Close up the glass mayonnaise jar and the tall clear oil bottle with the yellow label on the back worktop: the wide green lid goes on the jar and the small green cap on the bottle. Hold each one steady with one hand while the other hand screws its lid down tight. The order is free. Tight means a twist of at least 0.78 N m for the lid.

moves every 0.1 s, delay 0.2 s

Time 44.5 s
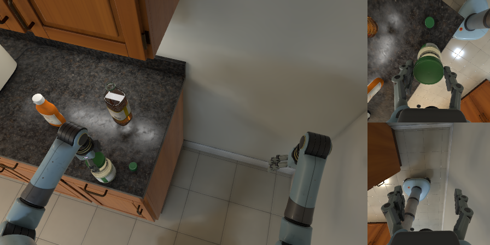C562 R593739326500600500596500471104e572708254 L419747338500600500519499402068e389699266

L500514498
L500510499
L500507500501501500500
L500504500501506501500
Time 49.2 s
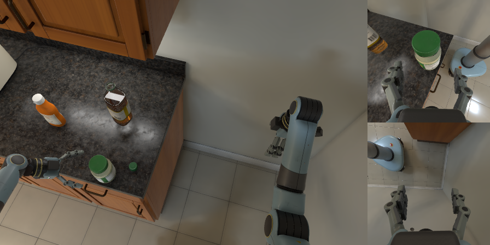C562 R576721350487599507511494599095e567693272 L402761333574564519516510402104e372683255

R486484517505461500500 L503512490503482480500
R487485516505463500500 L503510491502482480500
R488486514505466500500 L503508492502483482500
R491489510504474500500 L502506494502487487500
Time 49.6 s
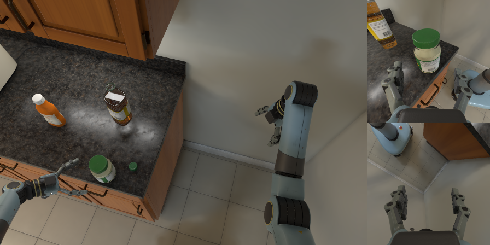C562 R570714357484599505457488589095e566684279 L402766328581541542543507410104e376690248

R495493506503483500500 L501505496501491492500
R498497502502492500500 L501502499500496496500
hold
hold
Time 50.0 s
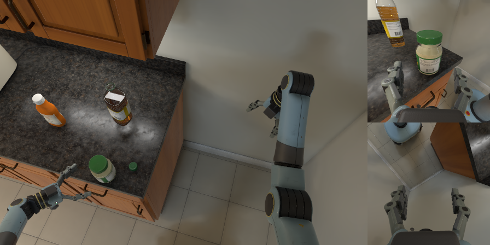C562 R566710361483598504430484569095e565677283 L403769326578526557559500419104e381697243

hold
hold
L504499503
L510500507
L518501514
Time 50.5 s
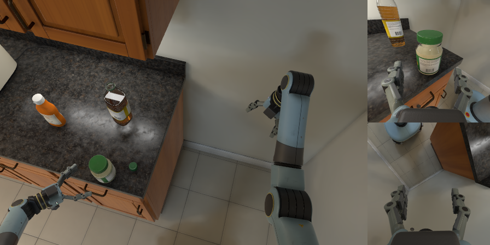C562 R566710361483598505429484569095e565677283 L403769326578526556558500419104e381697243

L524503519
L529505522
L529506522
R500499500 L526506518
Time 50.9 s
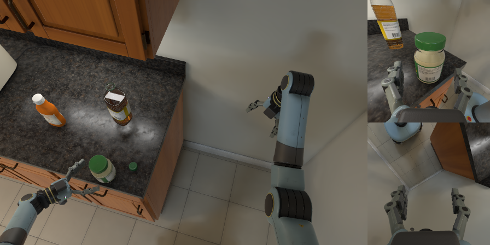C562 R566710361483598505429484569095e565677283 L411770332578526556558500419104e384700245

L520505514
L513504509501500500500
L508502505
L503501502500500500500
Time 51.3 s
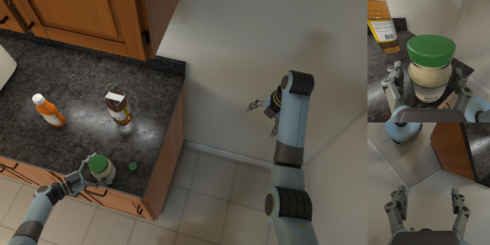C562 R566710361483598505429484569095e565677283 L421772339578526556558500419104e391705249

hold
hold
L500499500500500500464
hold
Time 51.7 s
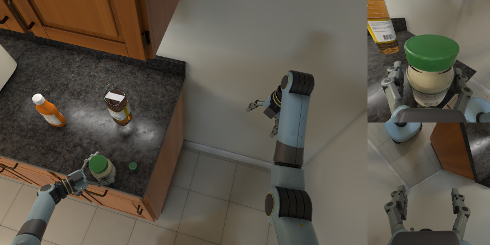C562 R566710361483598505429484569095e565677283 L422773340579526556558500419104e393706251

hold
hold
hold
hold
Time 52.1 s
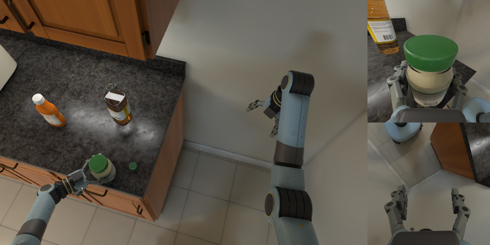C562 R566710361483598505429484569095e565677283 L422773340579526556558500419084e393706251

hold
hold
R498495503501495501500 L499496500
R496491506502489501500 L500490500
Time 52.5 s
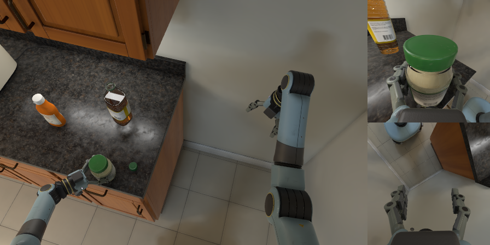C562 R566710361483598505429484569095e565677283 L422773340579526556558500419082e393706251

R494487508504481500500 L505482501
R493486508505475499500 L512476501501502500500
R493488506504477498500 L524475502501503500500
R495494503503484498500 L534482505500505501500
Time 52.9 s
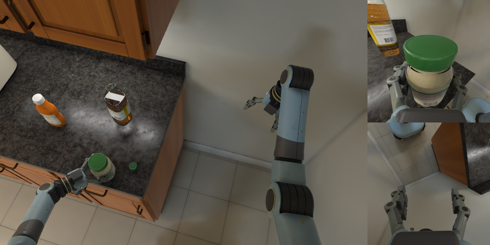C562 R564707364481598505417482553095e565674285 L423769341579526556558500419083e390705248

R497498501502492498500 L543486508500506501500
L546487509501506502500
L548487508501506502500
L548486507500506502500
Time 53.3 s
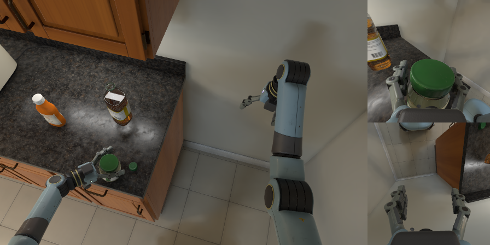C562 R562704365483598505408482535095e564670286 L437762344582527551552501415089e390704247

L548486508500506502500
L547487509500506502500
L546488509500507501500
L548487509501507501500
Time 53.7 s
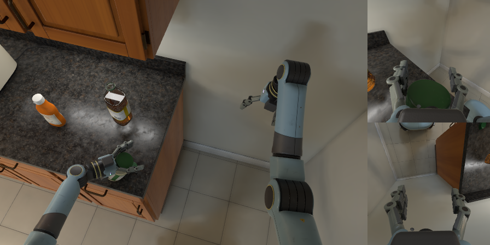C562 R563704365483598505408483535095e563670286 L457757347585530544545503411088e397710249

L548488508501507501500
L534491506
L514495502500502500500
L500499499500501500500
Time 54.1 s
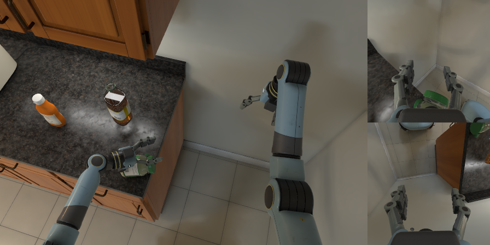C562 R563704365483598505408483535095e563670286 L477752351588531536536504407068e410715254

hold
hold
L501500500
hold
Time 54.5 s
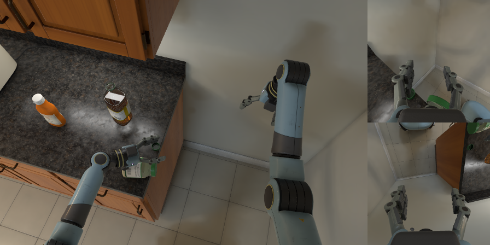C562 R562704365483598505408483535095e563670286 L478752351588531535535504407068e412716255

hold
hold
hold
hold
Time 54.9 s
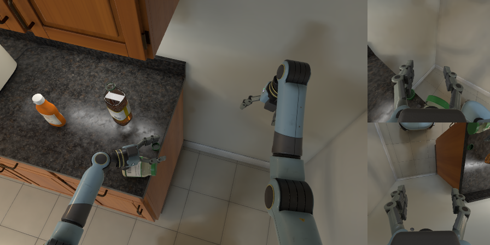C562 R563704365483598505408482535095e563670286 L478752351588531535535504407068e412716256

L500495500500500500536
L500489499
L499483499500500502500
L499481498499501504500
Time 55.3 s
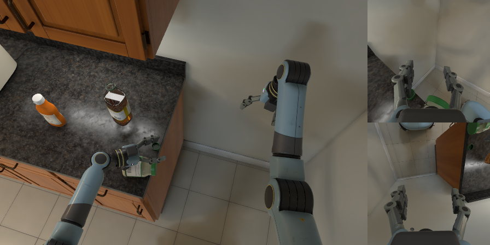C562 R563704365483598505408482535095e563670286 L478751351588531535535504407072e412716256

L498486498499502510500
L496494498499503515500
L493502498499503520500
L491506497499503523500
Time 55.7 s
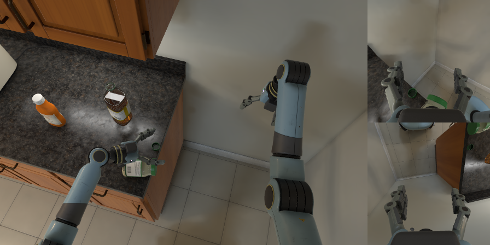C562 R563704365483598505408482535095e563670286 L477745350585541533533506406104e409715255

L491508496501504524500
L491508495501505524500
L490509495501505525500
L490509496500505525500
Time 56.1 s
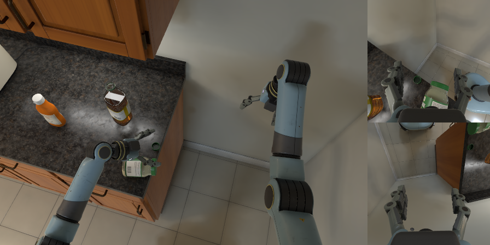C562 R563704365483598505408482535095e563670286 L474748349570566529524516404104e409714258

L489509495499504525500
L489508495498504524500
L489509494496503523500
L489508495494502523500
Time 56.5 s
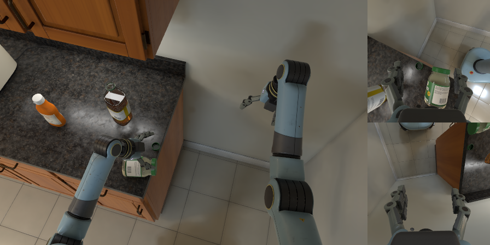C562 R563704365483598505408482535095e563670286 L469751347545586524511522403104e416717260

L488509494493500523500
L488508494492500522500
L489507494492501522500
L490506494492502522500
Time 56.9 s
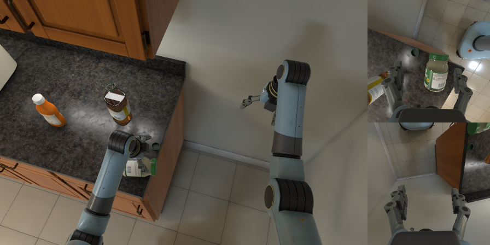C562 R563704365483598505408482535095e563670286 L464755345516597516503516401104e430719263

L491506494492502521500
L492505494493503520500
L494504495494504516500
L497502497496504510500
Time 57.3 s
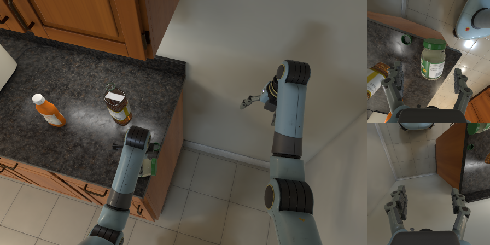C562 R563704365483598505408482535095e563670286 L459757343487599505498505400104e444719266

L499502498498502505500
hold
hold
hold
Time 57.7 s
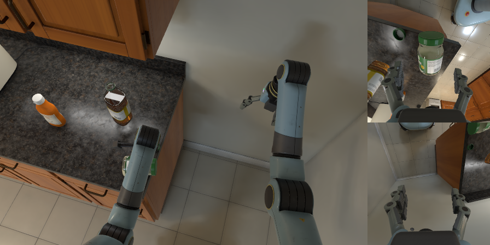C562 R563704365483598505408482535095e563670286 L458758342474597502494500400104e451719267

hold
L499506499
L498514499500499500500
L496525498500498500500
L495533499500498500500
L493538499500498500500
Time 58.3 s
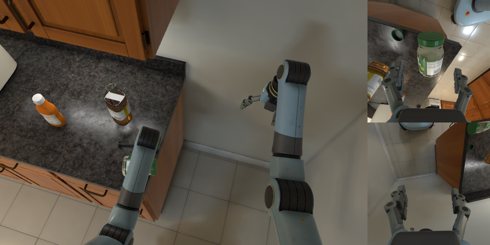C562 R563704365483598505408482535095e563670286 L458760342474597501494500400104e451719266

L492536500
L492530500
L493524500
L496516500
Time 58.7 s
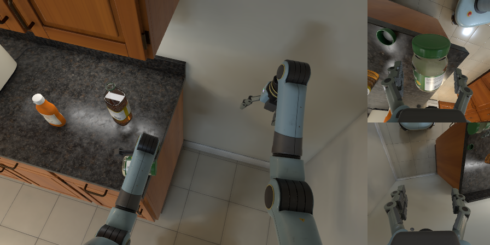C562 R563704365483598505408482535095e563670286 L455775341474596500497499400104e449719266

L498509500
L499503500
hold
hold
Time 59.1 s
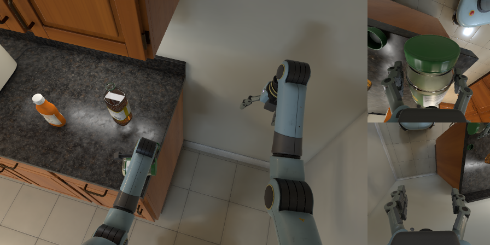C562 R563704365483598505408482535095e563670286 L453783342474596500497500400104e447719266

L500499499500500500464
hold
hold
hold
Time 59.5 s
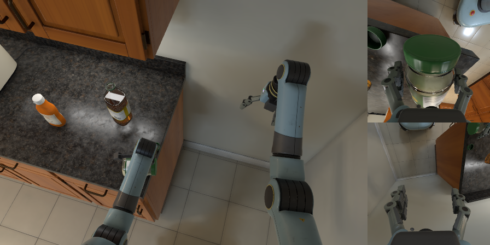C562 R563704365483598505408482535095e563670286 L453783341474597501497500400102e447719265

hold
hold
hold
hold
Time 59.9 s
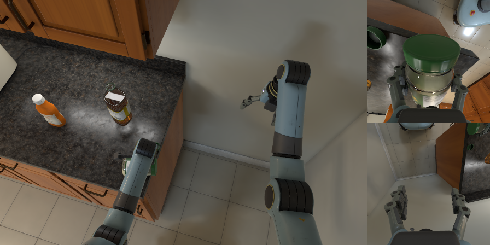C562 R563704365483598505408482535095e563670286 L453783341474596501497500400083e447719265

L500496500
L500492501
L501486501500500497500
L501481500500500494500
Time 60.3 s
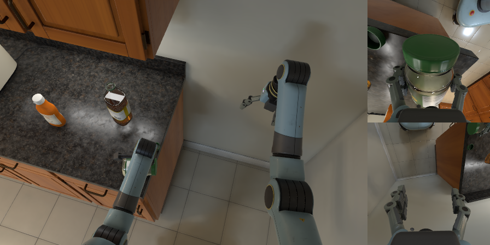C562 R563704365483598505408482535095e563670286 L453783341474597500497500400081e447720265

L501479500500500490500
L501481501500500486500
L502484501500501483500
L502487501500501481500
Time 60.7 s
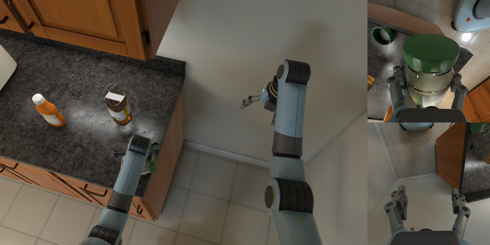C562 R563704365483598505408482535095e563670286 L453776342484599500497500400081e443720265

L502487501499500481500
L501487501499500481500
L502487501499501481500
L502487501500501480500
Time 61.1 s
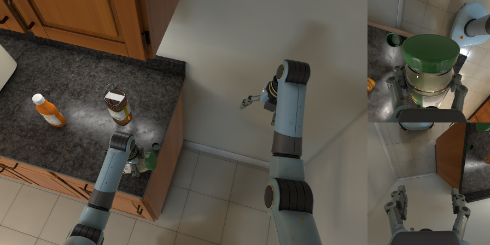C562 R563704365483598505408482535095e563670286 L454772342511599499497500400081e430718266

L502487501500500480500
L501488501499500481500
L501488501499500481500
L501488501500500481500
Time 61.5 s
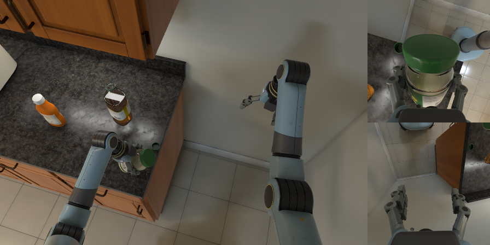C562 R563704365483598505408482535095e563670286 L455768343538593499496500400081e417715267

L501488501500500481500
L501489501500500481500
L501490502499500481500
L501491501499500481500
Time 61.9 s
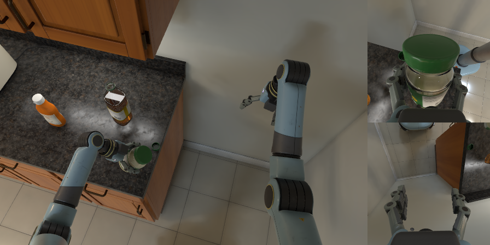C562 R563704365483598505408482535095e563670286 L456764344561579498496500400081e408711267

L500491502500500481500
L500492501500500482500
L500492501499500482500
L501493500499500482500
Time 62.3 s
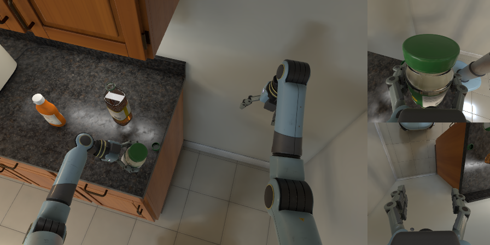C562 R563704365483598505408482535095e563670286 L456762345581559497497500400081e405709269

L501494501500500483500
L501495501500500485500
L500496501499500488500
L500497500499500492500
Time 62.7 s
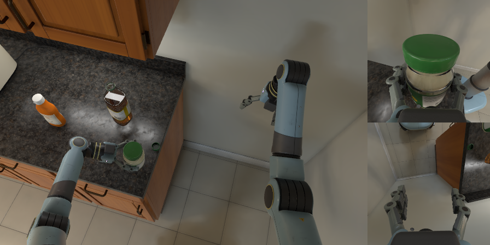C562 R563704365483598505408482535095e563670286 L457760345593536497497500400081e407708273

L500497499
hold
hold
hold
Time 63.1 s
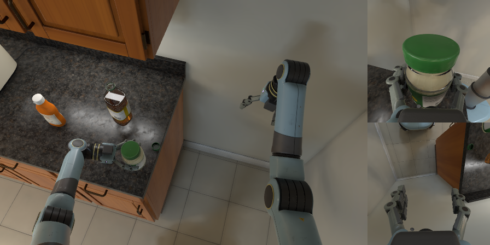C562 R563704365483598505408483535095e563670286 L457759345596526497497500400081e410708277

R500502499 L507497501
R499504499500500501500 L515495503
R499506498 L528491505501500501500
R499506498500500501500 L537488507501500502500
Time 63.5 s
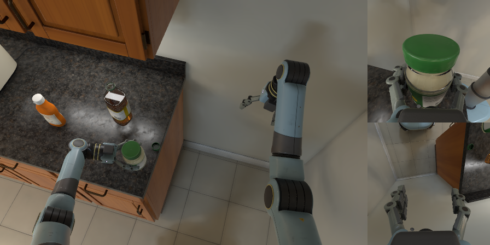C562 R562705365483598505408482535095e563670286 L458759346596527497497499400081e410708277

L545486508501500503500
L547486509501500503500
L548485509501500502500
L547485509501499502500
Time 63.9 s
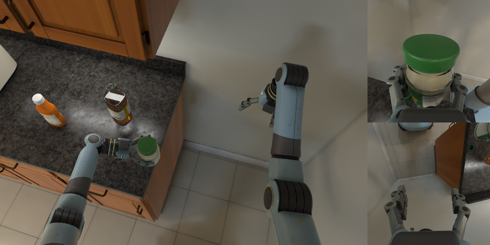C562 R562707365482598505408481535095e563671286 L474755349595530497497500400081e416711276

L547485509501499502500
L547486509501500502500
L548486509501500502500
L548486509501499502500
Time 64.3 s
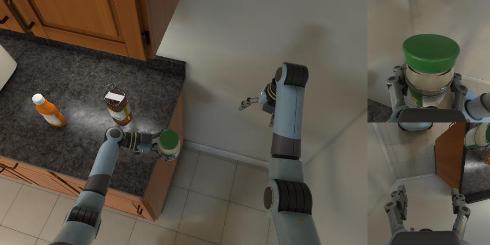C562 R562707365482598505408481535095e563671286 L494750353594533498497501400081e428713277

L547486509501499502500
L547486509501500503500
L547485509501500503500
L548485509501500503500
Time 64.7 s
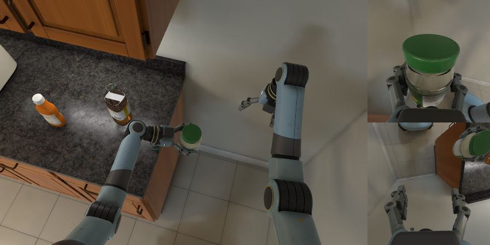C562 R562707365482598505408481535095e563671286 L514746357593536498497502400081e442713281

L547486509501499502500
L547486509501499502500
L547486508501499502500
L547485509501500503500
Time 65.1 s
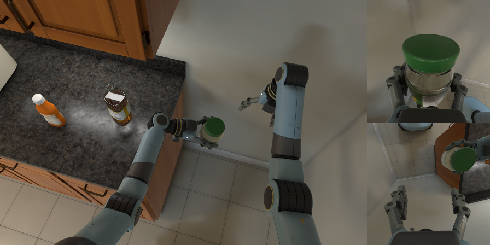C562 R562707365482598505408481535095e563671286 L534741361592539498497503400081e457709286

L545486509501500503500
L541487508
L531490505501499502500
L520493503
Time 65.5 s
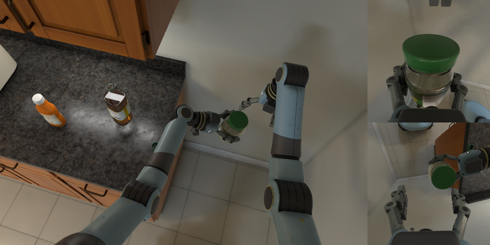C562 R562707365482598505408481535095e563671286 L554737365591542499497504400081e470700293

L508496501
hold
L498497500
hold
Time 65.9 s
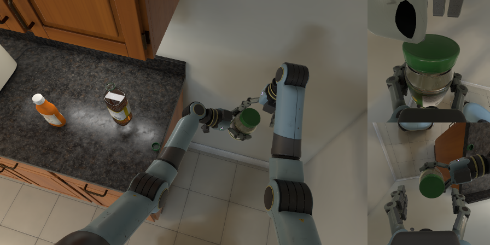C562 R562707365482598505408481535095e563671286 L561735366590544500497504400081e476694296

hold
hold
R500499498
R500498497 L500497499
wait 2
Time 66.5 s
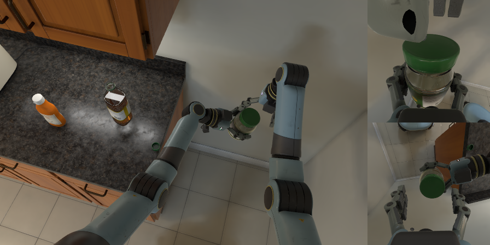C562 R562707365482598505408481535095e563671286 L561735366590544500497504400081e476694296

hold
R497501501
R495503502
R494508503
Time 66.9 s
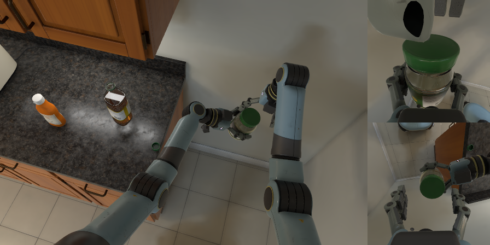C562 R562707365482598505408481535095e563672285 L561735366590544500497504400081e476694296

R493511504
R494513503501499500500
R495512501
R497510499
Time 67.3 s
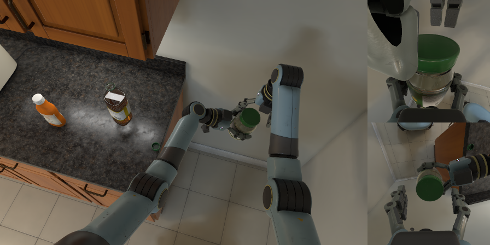C562 R560711367482598505408481535095e562671286 L561735366590544500498504400081e476694296

R498505499
hold
R500500499
R500499499500500499461
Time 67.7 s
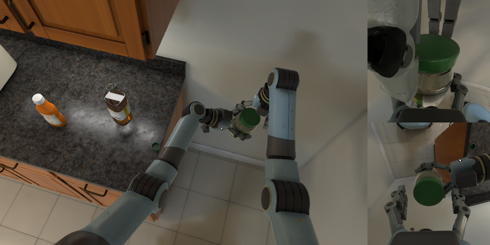C562 R559714367482598505408481534095e562672286 L561735366590544500497504400081e476694296

hold
hold
hold
hold
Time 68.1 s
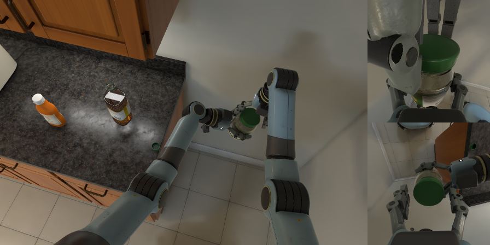C562 R559714367483598505408482534081e562672286 L561735366590544500497504400081e476694296

hold
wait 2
R499501499
R499502499500503501500
R499502499498514501500
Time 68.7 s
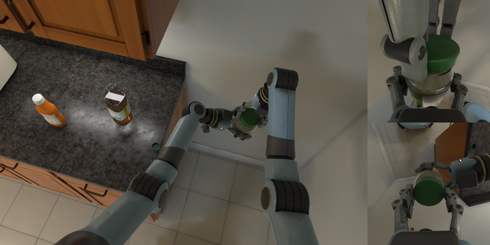C562 R559714367483598505408482534067e561672286 L561735366590544500497504400081e477694296

R499501499495528502500
R499501499493541502500
R499501499492550502500
R499502499491554503500
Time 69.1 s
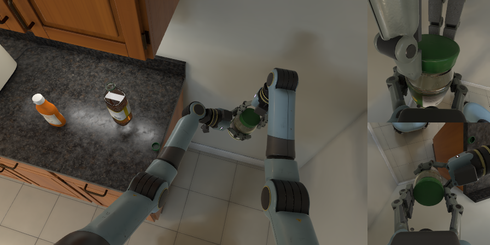C562 R559715367482598505416482551067e562671286 L561735366590544499497504400081e476694296

R499502499490555503500
R500502499490555503500
R500501499490555502500 L500496499501500500500
R499501499490555502500
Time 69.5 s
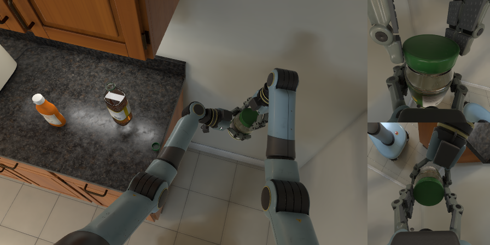C562 R559715367482598505473490596067e562672286 L561735366590543499497504400081e476694296

R499502498490554502500
R499502499490554502500
R500502499490555502500
R500501499490555502500
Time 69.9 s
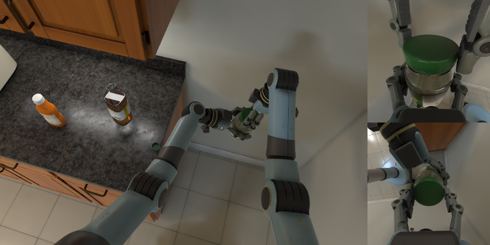C562 R559715367482598505547504588067e562672286 L561735366590543499497504400081e476693297

R500502499490555503500
R499502498490555503500
R499502498490555502500
R499501499489554502500
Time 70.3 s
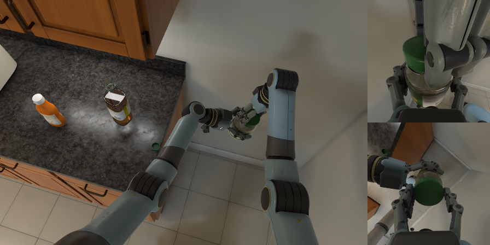C562 R559715367482598506594516529067e562672285 L561735366590543499498503400081e476693297

R500502499489554503500
R500501499490555503500 L499497499
R500502498490555502500
R500501498489554502500
